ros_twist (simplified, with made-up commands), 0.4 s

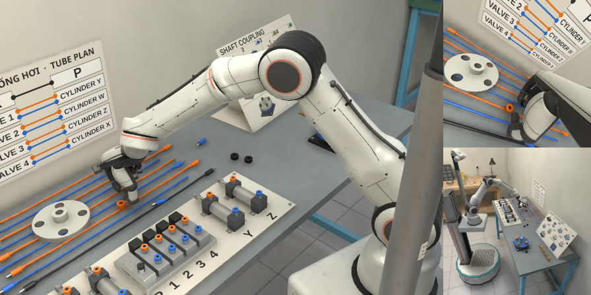R 665 377 39, 0 0 -100, 99 11 0, 19, tips 24 38 155, 24 95 156, 9 61 105, -14 57 94, -31 56 84. Base. Camera -376 625 880, 73 -39 -56, -50 -87 -4

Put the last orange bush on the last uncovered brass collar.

twist: {linear: {x: -0.001, y: -0.001, z: -0.004}, angular: {x: 0.00, y: 0.00, z: 0.00}}
gripper: {position: 0.019}
thumb: {thumb_x: 0.000, thumb_y: 0.000, thumb_z: 0.000}
index: {index_x: 0.000, index_y: 0.000, index_z: 0.000}
middle: {middle_x: 0.000, middle_y: 0.000, middle_z: 0.000}
ring: {ring_x: 0.000, ring_y: 0.000, ring_z: 0.000}
little: {little_x: 0.000, little_y: 0.000, little_z: 0.000}
cmd_vel: {linear: {x: 0.000, y: 0.000}, angular: {z: 0.000}}
